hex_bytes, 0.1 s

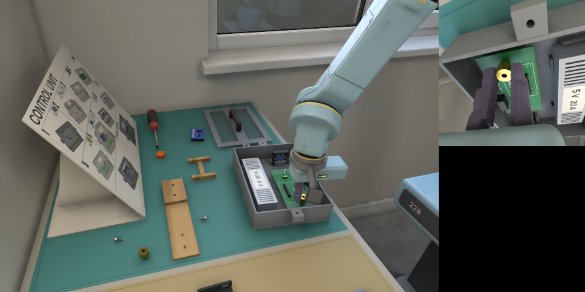R 174 447 468, 0 100 0, -99 0 -11, 15. Base. Camera 495, 0 57 82, 100 -1 0

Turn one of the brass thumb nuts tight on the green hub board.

7EC7FF8007FF803AAFFFF800800800
